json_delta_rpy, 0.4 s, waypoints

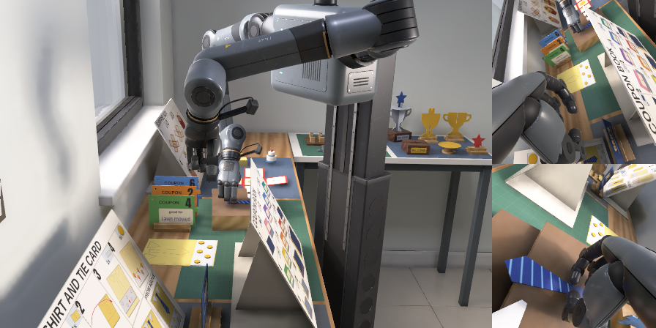R 191 -229 52, -1 -1 -100, 69 72 -1, 1, tips 18 30 107, 24 53 108, 6 44 73, -13 40 65. L 540 205 333, 8 19 -98, 37 91 21, 10, tips 17 -28 107, 26 -65 109, 6 -44 74, -13 -40 67. Base. Camera 1070 1074 717, -55 -77 -32, -82 58 1

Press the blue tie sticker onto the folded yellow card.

{"right": {"position": {"x": 20.7, "y": 15.9, "z": 33.5}, "rotation": {"roll": -0.6, "pitch": 0.7, "yaw": 3.2}, "grip": 0.00, "thumb": {"thumb_x": -0.9, "thumb_y": 6.4, "thumb_z": 1.0}, "index": {"index_x": -0.1, "index_y": -1.9, "index_z": 1.6}, "middle": {"middle_x": 0.0, "middle_y": 0.0, "middle_z": 1.8}, "ring": {"ring_x": 0.0, "ring_y": 0.0, "ring_z": 1.8}}, "left": {"position": {"x": -0.1, "y": 0.2, "z": 0.0}, "thumb": {"thumb_x": 0.8, "thumb_y": 0.4, "thumb_z": -0.4}, "index": {"index_x": 0.2, "index_y": -0.3, "index_z": 0.4}, "middle": {"middle_x": 0.0, "middle_y": -0.1, "middle_z": -0.1}, "ring": {"ring_x": 0.0, "ring_y": 0.0, "ring_z": 0.1}}}
